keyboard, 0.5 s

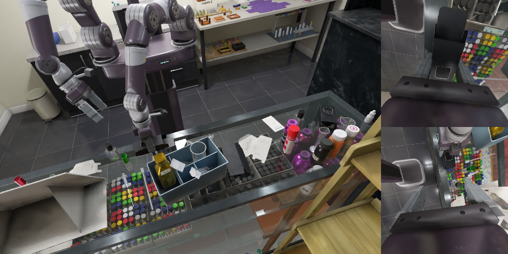R -404 487 609, 44 89 -11, 23 -24 -94, 94. L -245 658 579, 0 100 -1, 26 -1 -96, 55. Base. Camera 682, -8 70 71, 99 11 0

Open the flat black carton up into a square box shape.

R> d11 r11 w1 i1 l1 x26 L> d1 r19 j1 x4
